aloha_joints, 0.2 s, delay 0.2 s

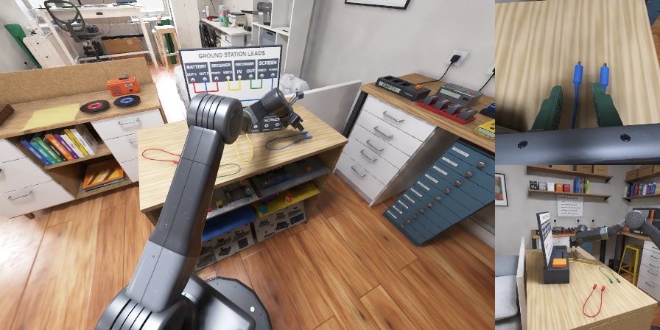R joints 81 62 43 -39 46 62, 33 -833 60, -37 -58 -72, -84 54 0, 34. Torso joints 356. Base. Head -60 45. Camera -130 -74 540, 36 -61 -71, -87 -50 0
[1.419, 1.078, 0.755, -0.686, 0.807, 1.075, 0.31, 0.356, 0.000, 0.000, 0.000, -1.046, 0.784]

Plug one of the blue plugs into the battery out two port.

[1.431, 1.135, 0.688, -0.678, 0.813, 1.062, 0.31, 0.356, 0.000, 0.000, 0.000, -1.045, 0.784]
